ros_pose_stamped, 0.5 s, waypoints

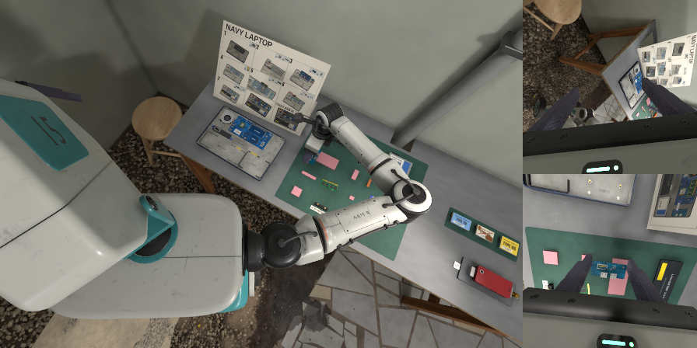R 409 -406 65, 0 0 -100, 85 -52 0, 71. L 445 368 262, 29 -60 -75, 47 -59 66, 128. Base. Camera 22 -188 940, 32 -3 -95, -2 -100 3
right_pose: {position: {x: 0.4090, y: -0.4063, z: 0.0651}, orientation: {x: 0.873, y: 0.487, z: 0.001, w: 0.000}}
right_gripper: {position: 0.0714}
left_pose: {position: {x: 0.4447, y: 0.3678, z: 0.2617}, orientation: {x: 0.889, y: 0.285, z: 0.049, w: 0.354}}
left_gripper: {position: 0.1280}
base: {forward: 0.0000, left: 0.0000, turn_left: 0.000}

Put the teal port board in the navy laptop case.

right_pose: {position: {x: 0.4510, y: -0.2938, z: 0.0613}, orientation: {x: 0.877, y: 0.481, z: 0.000, w: -0.002}}
right_gripper: {position: 0.0621}
left_pose: {position: {x: 0.4447, y: 0.3681, z: 0.2614}, orientation: {x: 0.889, y: 0.285, z: 0.049, w: 0.354}}
